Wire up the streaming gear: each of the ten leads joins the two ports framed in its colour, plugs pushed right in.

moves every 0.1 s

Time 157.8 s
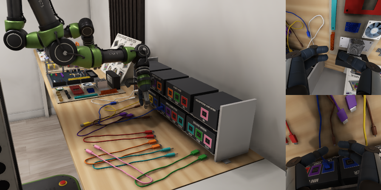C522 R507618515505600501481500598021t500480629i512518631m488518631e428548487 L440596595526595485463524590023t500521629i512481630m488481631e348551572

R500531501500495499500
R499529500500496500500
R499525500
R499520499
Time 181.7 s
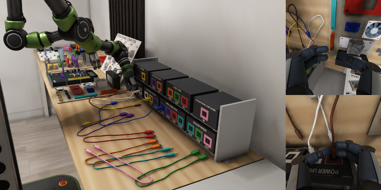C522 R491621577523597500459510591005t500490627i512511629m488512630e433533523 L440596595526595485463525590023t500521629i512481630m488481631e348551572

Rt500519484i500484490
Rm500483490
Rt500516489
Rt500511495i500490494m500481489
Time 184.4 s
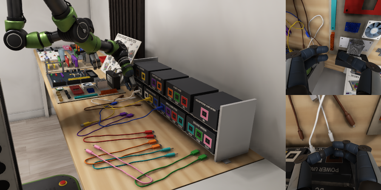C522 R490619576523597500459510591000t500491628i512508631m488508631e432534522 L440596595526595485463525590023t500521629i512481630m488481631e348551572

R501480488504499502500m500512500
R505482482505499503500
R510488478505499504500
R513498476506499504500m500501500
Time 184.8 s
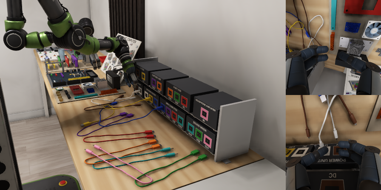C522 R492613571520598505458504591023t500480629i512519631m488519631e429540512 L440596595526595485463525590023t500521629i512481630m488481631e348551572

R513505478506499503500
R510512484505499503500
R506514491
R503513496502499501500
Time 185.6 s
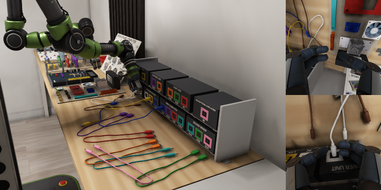C522 R496619565516598512457496590023t500479629i512519631m488519631e430542507 L440596595526595485463525590023t500521629i512481630m488481631e348551572

R499500499
R499501499
hold
R500501500
R500500500
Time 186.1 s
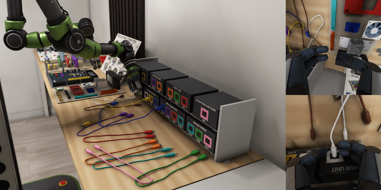C522 R496620565516598512457496590023t500479629i512519631m488519631e430542507 L440596595526595485463525590023t500521629i512481630m488481631e348551572

hold
hold
Rt500504500i500495499m500496500
Rt500505500i500494499m500495500
Rt500505500m500495500
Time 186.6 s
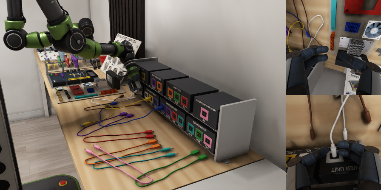C522 R496620566516598512457496590017t500482629i512516631m488517631e430542507 L440596595526595485463525590023t500521629i512481630m488481631e348551572

Rt500505500i500495500m500495500
Rt500505500i500495500m500495500
Rt500505500i500495500m500495500
Rt500499500i500495500m500500499
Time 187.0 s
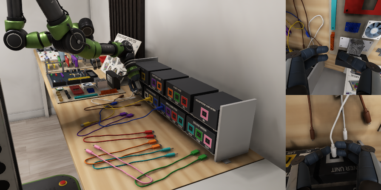C522 R496620566516598512457496590008t500487630i512511631m488513631e430542507 L440596595526595485463525590023t500521629i512481630m488481631e348551572

Rt500502498i500499499m500498498
Rt500507495i500496497m500494497
Rt500512493i500494496m500491496
Rt500508495i500495497m500493497
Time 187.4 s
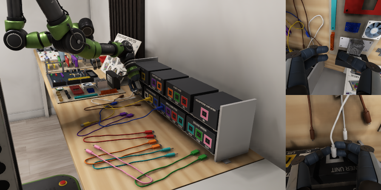C522 R496620566516598512457496590005t500489628i512510630m488512630e430542507 L440596595526595485463525590023t500521629i512481630m488481631e348551572

Rt500507496
Ri500495497m500492496
Ri500494497
Rt500507496
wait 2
R499499499t500508496m500491496
R498499498
R497499498t500508495i500493496
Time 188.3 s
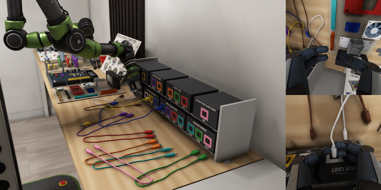C522 R496620566516598512457496590005t500489628i512510630m488512630e430542507 L440596595526595485463525590023t500521629i512481630m488481631e348551572

Rt500509494
R497499498t500510493i500492496m500490495
hold
hold
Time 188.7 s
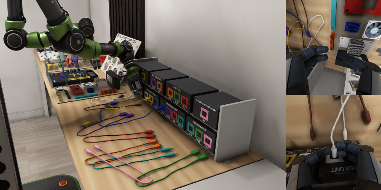C522 R496620566516598512457496590004t500489628i512509630m488512631e430542507 L440596595526595485463525590023t500521629i512481630m488481631e348551572

R498499498
R499499499
R501498500
R503498501
R505497502
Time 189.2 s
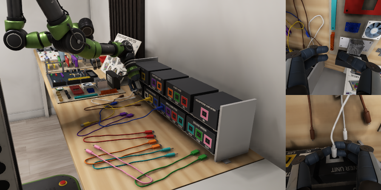C522 R496620566515598512457496590004t500490628i512509630m488512630e430542507 L440596595526595485463525590023t500521629i512481630m488481631e348550572

R506497502
R506497502
R506497502
hold
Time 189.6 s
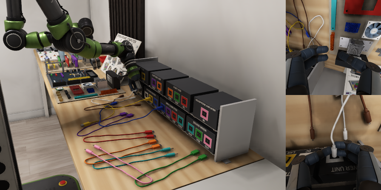C522 R496620566515598512457496590004t500490627i512509630m488512631e431541508 L440596595526595485463525590023t500521629i512481630m488481631e348551572

hold
R502497501 L493499496
R499498499t500509495 L484499492
R498498499t500505497i500496498m500494497 L473499487501500499500
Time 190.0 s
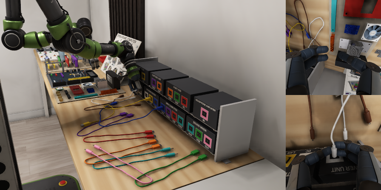C522 R496620566516598512457496590004t500490627i512509630m488512631e430542507 L437596594526595485463524590023t500521629i512481630m488481631e346550572

R498496499t500497500i500503500m500500499 L464499483
R496488498t500492502i500508501m500505500 L460499482501500498500
R493479498500498501500t500494502i500506501m500503500 L461499483
R484475505499490502500t500493502i500508500m500505500 L468499485501500499500
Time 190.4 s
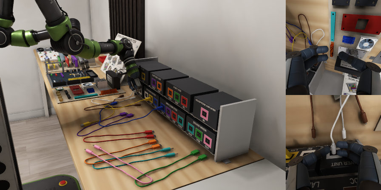C522 R495616565515598513455496589015t500483629i512515631m488516631e429543506 L424595588528595486464524590023t500521629i512481630m488481631e331547571

R475478514497480503500t500496501i500504500 L476499488
R468486523495471504500t500498500 L486499492
R465493527493466504500m500501500
R465498528493467504500
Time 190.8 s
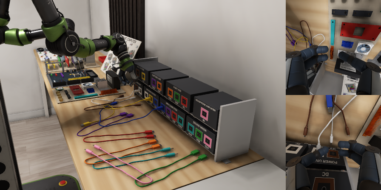C522 R486611572508599511432497574021t500480630i512519631m488519631e425544505 L420595586528595487464523590023t500521629i512481630m488481631e324545572

R467501526494470503500
R473505520496477502500
R479508514497484501500 L499499499
R488506508498491500500
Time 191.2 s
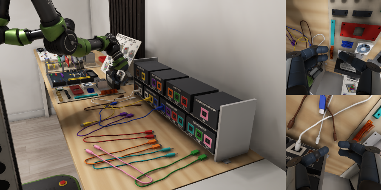C522 R475613580503600506413500549021t500480630i512519631m488519631e422543508 L419595586528595487464524590023t500521629i512481630m488481631e324545572

R494503504
hold
hold
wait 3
L500500498
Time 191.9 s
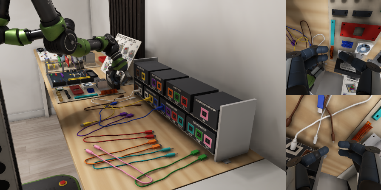C522 R474613581503600505412500547021t500480630i512519631m488519631e422543509 L419595586528595487464524590023t500521629i512481630m488481631e324545572

hold
hold
hold
R500505498
R499512498
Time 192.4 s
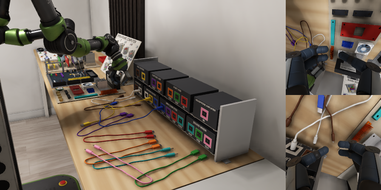C522 R474613581503600505412500547021t500480630i512519631m488519631e422543509 L420595586528595487464524590023t500521629i512481630m488481631e324545572

R499522497500501501500
R499528498500502501500
R500532498
R500532499500502500500
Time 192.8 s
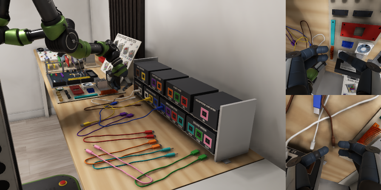C522 R474621580502600505413499549021t500480630i512519631m488519631e423542511 L420595586528595487464524590023t500521629i512481630m488481631e324545572

R499528499
R499522499
R499515499
R499510499
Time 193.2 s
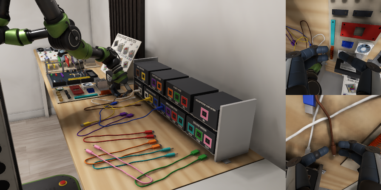C522 R474631580502600504413500550021t500481630i512519631m488519631e425540515 L420595586528595487464524590023t500521629i512481630m488481631e324545572

hold
R499504499
hold
Rt500499502
R499503499
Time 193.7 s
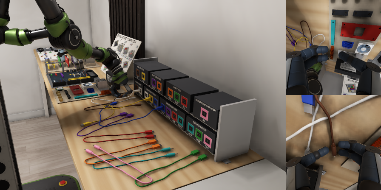C522 R475632580503600504413500550020t500481628i512519630m488519631e425539515 L420595586528595487464524590023t500521629i512481630m488481631e325545572

Ri500500501
Rt500503502i500495501m500495500
R499502499t500503501
R499501499t500504501i500495500m500495500
Rt500504501i500495500m500495500
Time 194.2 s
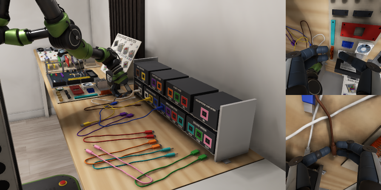C522 R475632580503600504413500550012t500485629i512514631m488514631e425539515 L420595586528595487464524590023t500521629i512481630m488481631e325545572

R498501498t500504501i500495500m500495500 L499499499
Rt500504501i500495500m500495500
Rt500501499i500498499m500498499
Rt500506496i500496497m500496497
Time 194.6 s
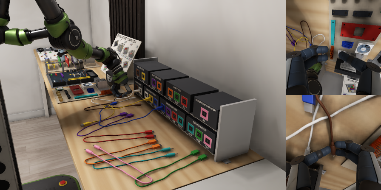C522 R475632580502600505413500550008t500486629i512511631m488511631e425540515 L419595586528595487464524590023t500521629i512481630m488481631e324545572

R498501498t500510493i500492495m500493495
Rt500511493i500492495m500492495
Ri500491495m500492495
Rm500492496
hold
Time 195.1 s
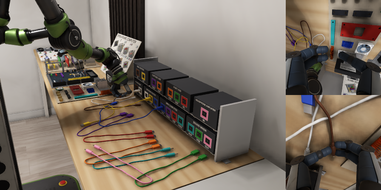C522 R474632580502600505413500550005t500488627i512511630m488510630e425540515 L420595586528595487464524590023t500521629i512481630m488481631e324545572

hold
R500495499501500499500
R500488499503501498500
R499478499510504494500
R498468497517508491500
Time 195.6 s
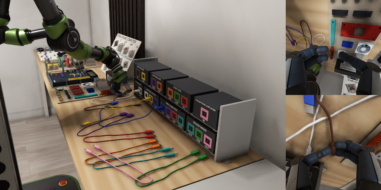C522 R475629580505600508414500551005t500488627i512511630m488510630e423542511 L420595586528595486464524590023t500521629i512481630m488481631e324545572

R498459495517517491500
R500455493513525495500
R508462485506531502500
R515477478500532508500
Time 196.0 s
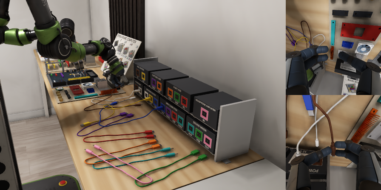C522 R475616579515596522426496567005t500488627i512511630m488510630e418546501 L419595585528595487464524590023t500521629i512481630m488481631e324545572

R519498480496529512500
R519514488495523514500
R518519497496514510500
R516515502
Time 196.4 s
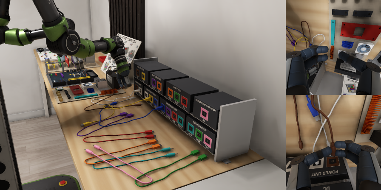C522 R482617573507599514454491588005t500488627i512511630m488510630e426543508 L420595586528595487464524590023t500521629i512481630m488481631e324545572

R511508503499502502500
hold
hold
hold
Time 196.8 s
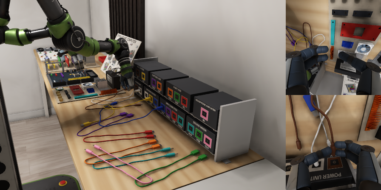C522 R484619574505599513455491589005t500488627i512511630m488510630e429540512 L419595586528595487464524590023t500521629i512481630m488481631e324545572

hold
R503500501500499499500
R505500502500498498500
R508499503501498497500
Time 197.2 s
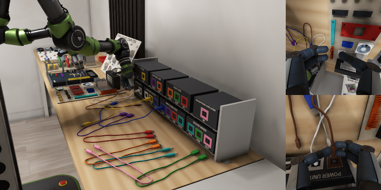C522 R486619575506599513454491588005t500488627i512511630m488510630e430540512 L420595586528595487464524590023t500521629i512481630m488481631e324545572

R509499504
R509499503
R508499503t500509496
R506500502
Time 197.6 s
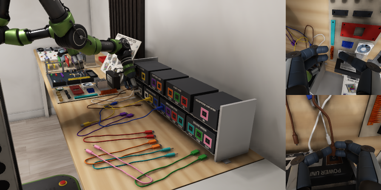C522 R488619576508599514453491588005t500488627i512511630m488510630e431539514 L420595586528595487464524590023t500521629i512481630m488481631e324545572

R506499502
R505499502
R505499502
R506499503
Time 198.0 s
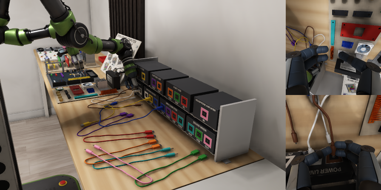C522 R490619577508599513453492588006t500488628i512511630m488510630e432538515 L419595585528595487464524590023t500521629i512481630m488481631e324545572

R507499503
R507499503
hold
hold
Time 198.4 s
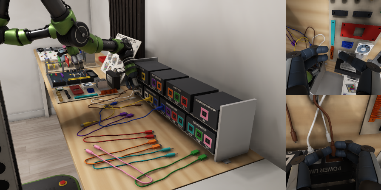C522 R491619577508599513453492588006t500488628i512511630m488510630e433537516 L419595585528595487464524590023t500521629i512481630m488481631e324545572

hold
hold
R506498502t500515489i500486491m500487493
R508498503t500521483i500481487m500483489
R510498505m500482489
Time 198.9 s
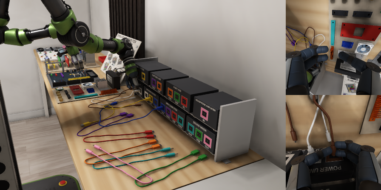C522 R491619577508599514453492588004t500490626i512511630m488510629e434537516 L419595585528595487464524590023t500521629i512481630m488481631e324545572

R512497506t500520485i500480487
R513497506t500519486
R515496507t500519485i500481488m500482489
R516496507
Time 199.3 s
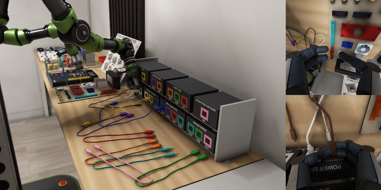C522 R492619577507599513453492588004t500490626i512511630m488510629e435535518 L419595585529595487464524590023t500521629i512481630m488481631e324545572

hold
hold
hold
R506498503
R499500500t500515490i500485492m500486492
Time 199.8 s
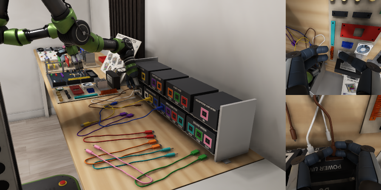C522 R492619577508599514453492588003t500490625i512511630m488510630e435535518 L419595585529595487464524590023t500521629i512481630m488481631e324545572

R497501499t500505497i500494498m500495498
Rt500499500i500501500m500501500
Rt500498500i500502500m500502500
Rt500497500i500503499m500503500
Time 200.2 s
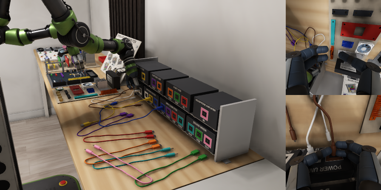C522 R491619577508599514453491588008t500488626i512513631m488512630e433537516 L420595586528595487464524590023t500521629i512481630m488481631e325545572

Rt500497500i500503500m500504500
Rt500497500i500503500
Ri500502500m500503500
R499498499m500502500
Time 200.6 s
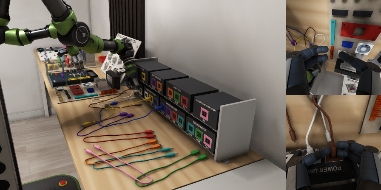C522 R491620577508599514453491588014t500485626i512516630m488515630e433537516 L420595586528595487464524590023t500521629i512481630m488481631e324545572

R497490498t500501500
R494483495t500499504i500498500m500500501
R492479484498498500500t500501501i500496498m500497499
R490480470496496501500t500510495i500489495m500489496
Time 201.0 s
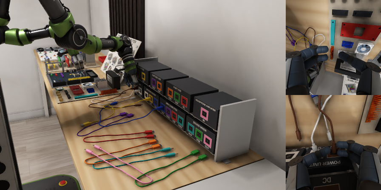C522 R489614575508599513452492588012t500485628i512514629m488515630e431539513 L420595586528595487464524590023t500521629i512481630m488481631e324545572

R489486456495494502500t500503499i500497499m500497499
R489493448494493502500t500509495i500493497m500493497
R490498447493493502500t500494505i500505503m500505503
R490500452494493502500
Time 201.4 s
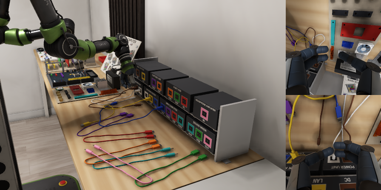C522 R486612558505600506446497584004t500490626i512510628m488511629e425545501 L419595585528595487464524590023t500521629i512481630m488481631e324545572

R492500460495495501500
R493501469
R496500482498498500500
R498500491t500499500
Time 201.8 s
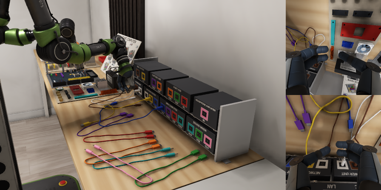C522 R484612548504600503442500582012t500485629i512514630m488514631e420548492 L420595585528595487464524590023t500521629i512481630m488481631e324545572

hold
hold
hold
R499505499500504500500
R500513497500508500500t500501500
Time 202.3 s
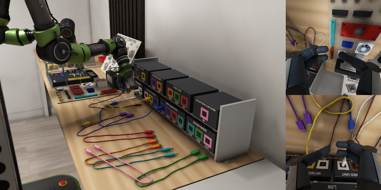C522 R484612548504600503443500582013t500484629i512514630m488514631e420548492 L420595586528595487464524590023t500521629i512481630m488481631e324545572

R500523496500515500500
R500530496500520500500
R500534497500521501500
R500534498500518501500
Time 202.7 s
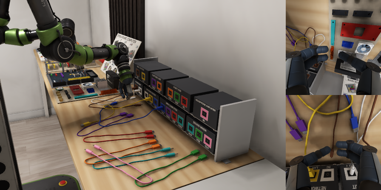C522 R484622547504600502461500592012t500485629i512514630m488514631e423547496 L420595586528595487464524590023t500521629i512481630m488481631e324545572

R499530498500512501500
R499524499
R499517499
R499511499
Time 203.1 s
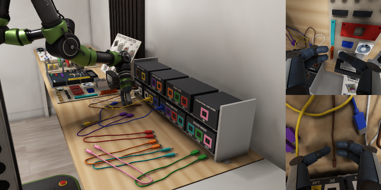C522 R484630547503600501470500596012t500485629i512514630m488514631e427545500 L420595586528595487464524590023t500521629i512481630m488481631e324545572

hold
Rt500499501
R499503500
hold
Rt500498502
